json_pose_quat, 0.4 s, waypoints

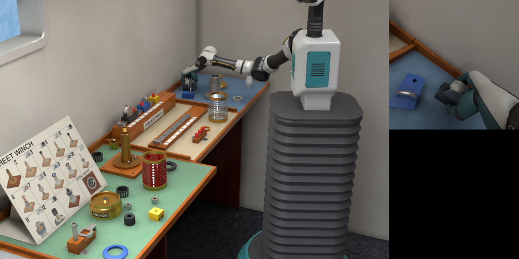R 535 -599 19, 0 0 -100, 92 -39 0, 32, tips 14 22 124, 24 69 125, 6 69 125, -10 40 63, -21 39 56. Base. Camera 425 2317 1113, 3 -91 -42, -100 -3 0
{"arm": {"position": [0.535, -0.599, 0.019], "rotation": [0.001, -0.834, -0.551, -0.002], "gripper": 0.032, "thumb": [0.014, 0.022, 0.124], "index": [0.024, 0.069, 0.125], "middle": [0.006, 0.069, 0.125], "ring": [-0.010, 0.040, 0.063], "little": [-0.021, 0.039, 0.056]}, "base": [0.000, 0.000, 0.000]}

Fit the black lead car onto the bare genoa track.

{"arm": {"position": [0.518, -0.605, 0.079], "rotation": [-0.001, -0.837, -0.547, 0.001], "gripper": 0.017, "thumb": [0.018, 0.055, 0.114], "index": [0.022, 0.053, 0.121], "middle": [0.005, 0.053, 0.119], "ring": [-0.010, 0.040, 0.059], "little": [-0.021, 0.039, 0.054]}}
